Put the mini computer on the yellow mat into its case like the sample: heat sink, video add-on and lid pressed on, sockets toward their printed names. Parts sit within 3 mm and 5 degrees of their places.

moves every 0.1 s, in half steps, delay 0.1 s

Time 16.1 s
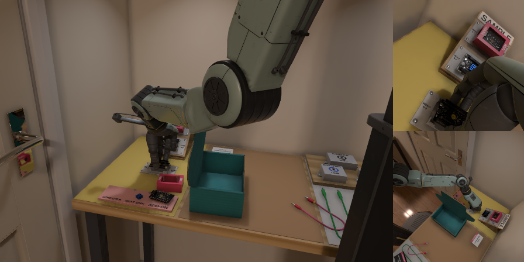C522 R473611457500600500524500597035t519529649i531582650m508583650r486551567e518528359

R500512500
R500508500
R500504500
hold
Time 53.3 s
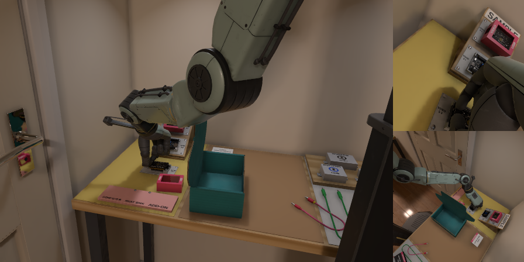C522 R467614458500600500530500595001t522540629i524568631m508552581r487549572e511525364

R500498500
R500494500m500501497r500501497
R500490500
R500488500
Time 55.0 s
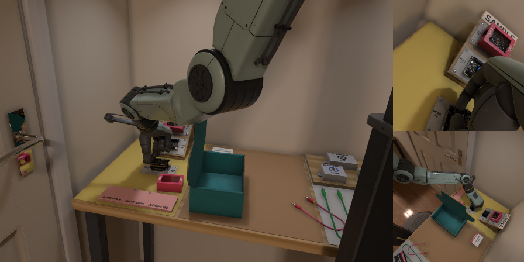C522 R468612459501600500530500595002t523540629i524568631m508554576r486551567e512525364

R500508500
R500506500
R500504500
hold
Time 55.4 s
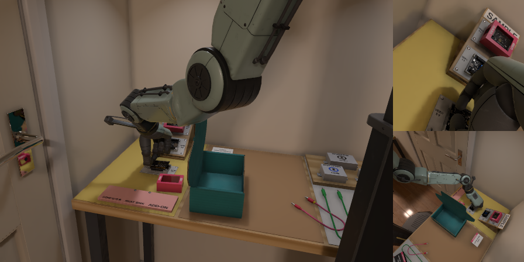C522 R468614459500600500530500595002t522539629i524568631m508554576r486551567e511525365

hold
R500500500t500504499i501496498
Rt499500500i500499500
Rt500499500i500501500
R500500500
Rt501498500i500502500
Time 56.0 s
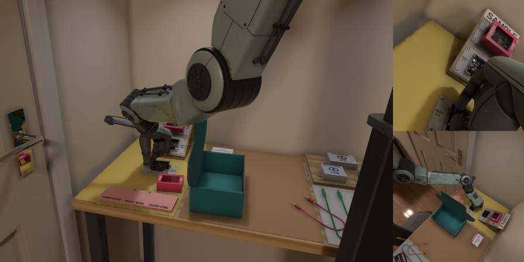C522 R468614459501600500530500595003t522539629i524568631m508554576r486551567e511525365

R500496500t500498500
R500484500t500494500i499505500m500500501r500500501
R502474498t500492501i499510500m500499506r500498506
R515468492t500495500i499509499m500498509r500499506
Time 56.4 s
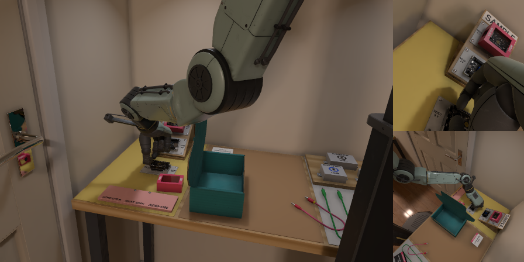C522 R468612459500600500530500595009t522535629i524572631m508554577r486551568e512525364

R527468487t500499500m500498509r500499506
R531476485t500502499m500500507r500499506
R527486489t500502500m500500505r500499506
R516494494
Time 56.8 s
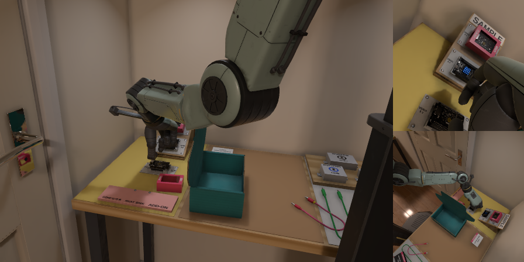C522 R474606456500600500530500595014t522533629i523579630m508552587r487549576e517528359

R504500498500500500500r500499502
R498500500
hold
hold
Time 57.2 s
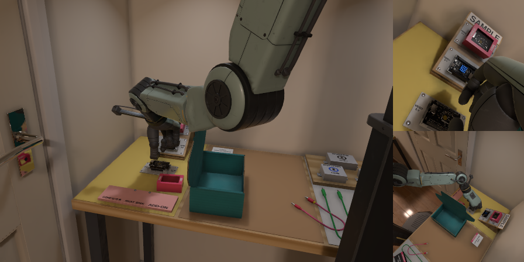C522 R475605456500600500530500595013t522534629i523580630m508552589r487548579e519529357

hold
Rt504502501i499504503m500500502
Rt529516503i499521510m499499518r500499508
Rt551538494i501561505m497534554r498510539
Rt554558478i508575492m497597553r494559563
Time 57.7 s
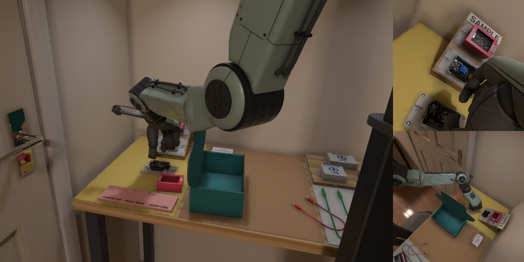C522 R475605456500600500530500595012t538540632i522592638m507550600r487547584e518529357

Rt529567462i509568476m499622519r491612539
Rt500557462i511536478m501595485r493611502
Rt486537474
Rt488516489i502498502m500509493
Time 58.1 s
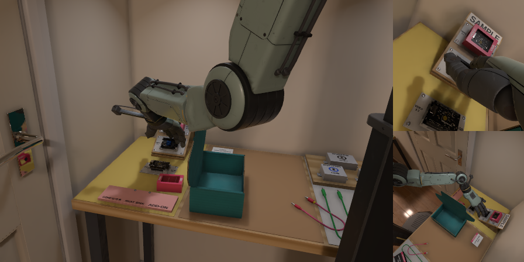C522 R475605456500600500530500595038t580614594i532669619m506672633r478658631e518529357

Rt496496504i493473523m499477513r501494505
Rt494474515i488434535m499420518r503447522
Rt482456516i491403527m501385480r507396500
Rt466446505i496416510m503405450r508395456
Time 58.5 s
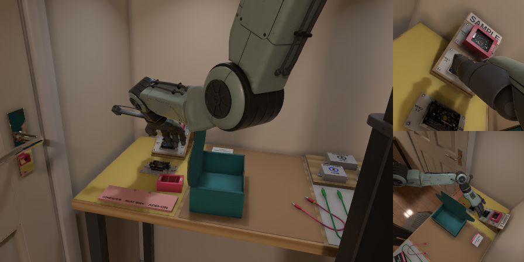C522 R475605456500600500530500595000t568608600i524628647m505625650r480636640e518529357

Rt466456495m502454448r505435442
Rt476472493i501483497r502481459
Rt489487496i500497499m501497492
Rm500499494r500499492
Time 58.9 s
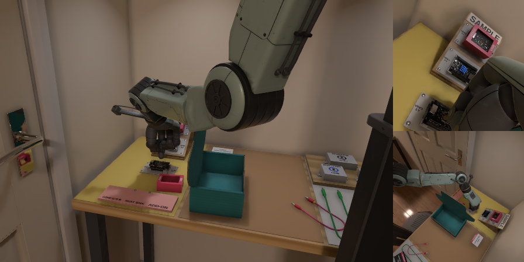C522 R475605456500600500530500595000t532557600i522564651m507553595r486548586e518529357

R500504500t498498499i500496499r500500494
R500512500t498499498i500497499
R500516500i500497499
R500516500t498500499
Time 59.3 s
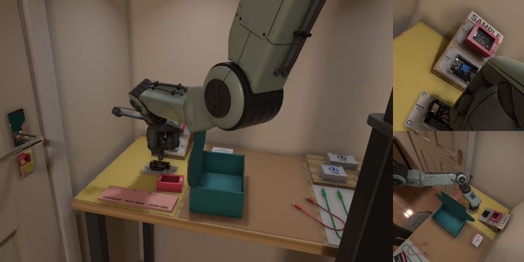C522 R475607456500600500530500595000t529553597i523559649m507552590r486548580e518529357

R502516500i500499500
R502518498t499500500
R504518498
R505524493
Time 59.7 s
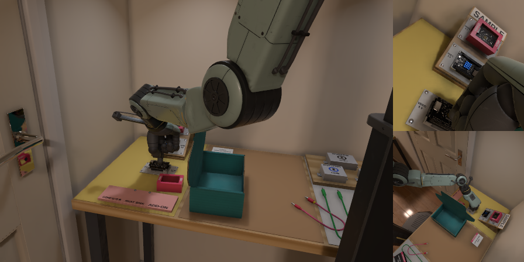C522 R475610456500600501530499595000t527553597i523557649m507552590r486548580e518528358

R505530493
R505536491
R507540489i499504501
R507544487
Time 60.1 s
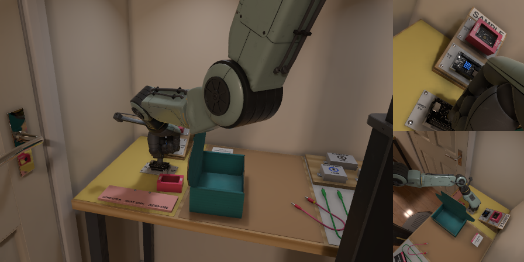C522 R475610456499600502530498595000t527552597i524554648m507552590r486548580e518528359

R507546487
R507546487i499504502
Ri499509503
Ri499506502
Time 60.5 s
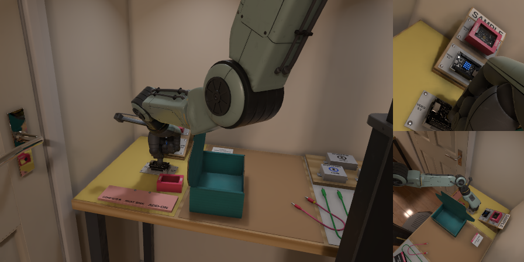C522 R475610457498600503530498595000t527552597i524553647m507552590r486548580e518528358

Ri499507503
R502540484
R501526486i498509503
R499516490i498511504
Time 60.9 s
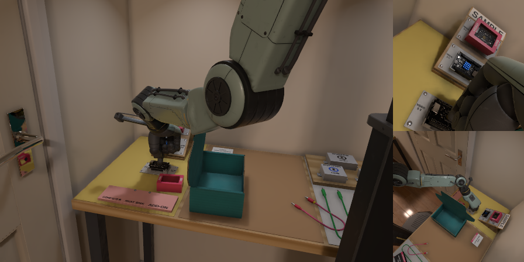C522 R475610456499600502530498595000t527552597i524554648m507552590r486548580e518528358

R499504494i498510503
R500498496i498510503
R500494500
R500488500
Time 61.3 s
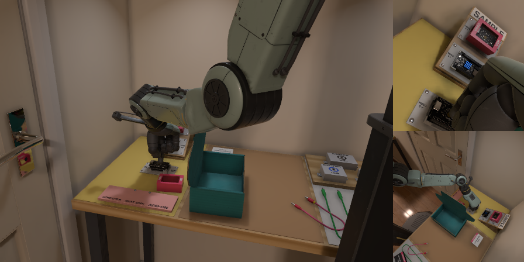C522 R474609456500600500530500595000t527553597i522563651m507552590r486548580e518529358

R500480500i500497499
R500478500i501493498
R500478500i501493498
R500484500
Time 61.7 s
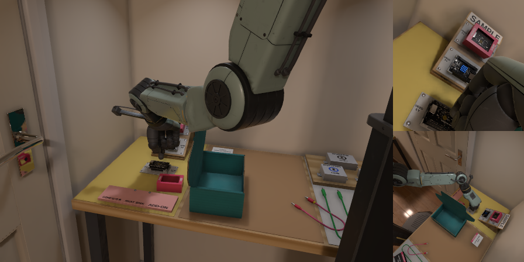C522 R475605456500600500530500595000t527553597i523561650m507552590r486548580e518529357

R500492500
hold
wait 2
Rt499500509i499510502m500500504
Rt497490534i500532505m499505525
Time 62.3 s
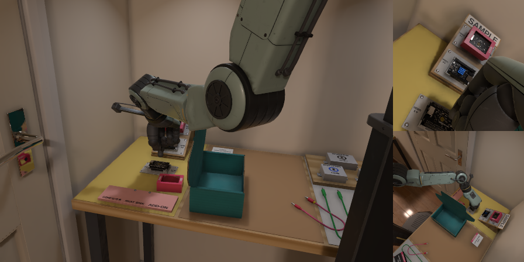C522 R475604456500600500530500595000t527553597i523558649m507552590r486548580e519529357

Rt494462551i503549504m499532551
Rt494440541i505554498m500561553
Rt495446520i507539495m502566534
Rt498466501i506521495m502543509
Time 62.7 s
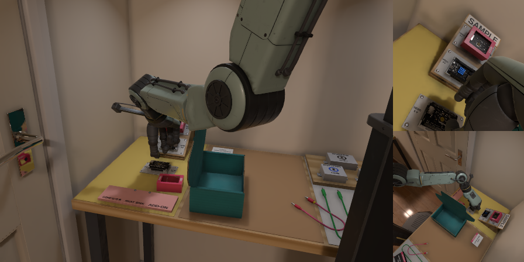C522 R475604456500600500530500595050t522522647i525605654m507579640r486548580e519529357

Rt499486498m501521501
Rm500508500
hold
hold
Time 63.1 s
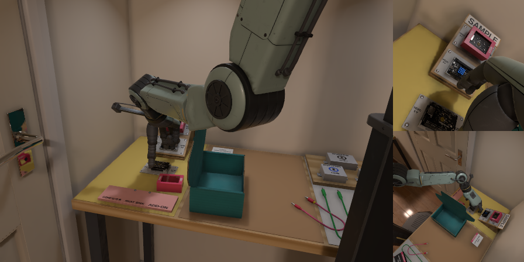C522 R475604456500600500530500595115t520488648i530622650m508625650r486548580e519529357

R505500485500496500500t500503501i500499500m500497500
R513500469500488500500t500506501i500495500m500493500
R523500447500484500500t500509501i500493499m500490500
R529500431500482500500t500511500i501495498m500489500
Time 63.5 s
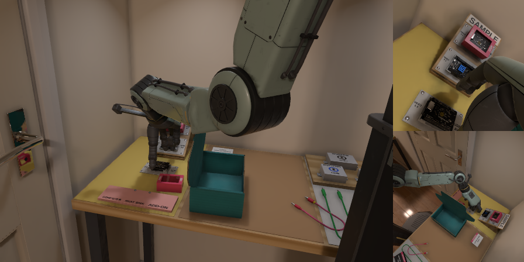C522 R476604453500600500526500596110t520490648i530616652m508623650r486548580e521531353

R531502425500482502500t500511500m500489500
R531502427500482502500t500511500i500497499m500489500
R522502443500484500500t500511500i500494500m500489500
R514502462498488498500t500504500i500495500m500495500
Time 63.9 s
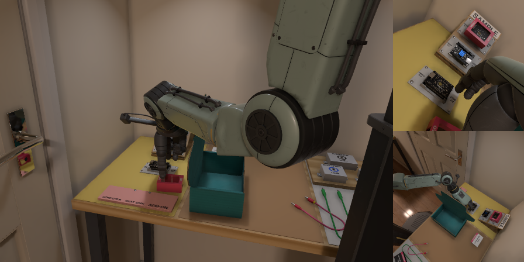C522 R482604437500600501513499599087t520503649i531611650m508609650r486548580e533534337

R506502483498494500500t500504500i500496500m500496500
Ri500496500m500498500
R500500500t500501500i500499500m500499500
Rt500505500i500497500m500497499r500500498
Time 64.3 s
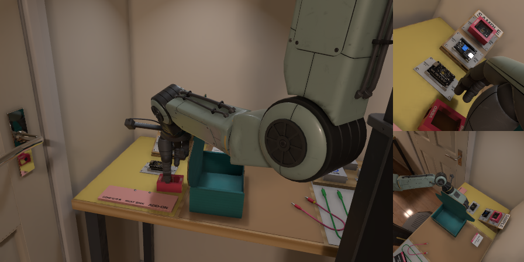C522 R484604432500600500507500600075t520510649i531605650m508602650r486548580e536534332

R500502500t500502500m500498500r501500500
R502518500t500504500i500496500m500496500
R502532500i500495500r500500501
R500538500t500499500i500501500m501500500
